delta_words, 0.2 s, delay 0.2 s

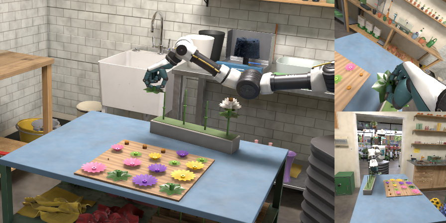R -22 578 2011, -6 98 -16, -94 0 33, 3, tips 17 32 107, 19 58 108, 6 44 67, -10 41 59, -21 41 54. Base. Camera 1702, 2 32 95, 100 -6 0

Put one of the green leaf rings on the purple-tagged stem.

R right 1 up 2 near 5 tipaway 0 close 2t500501499i501496498m500500500r500500500l500499500 B463469464
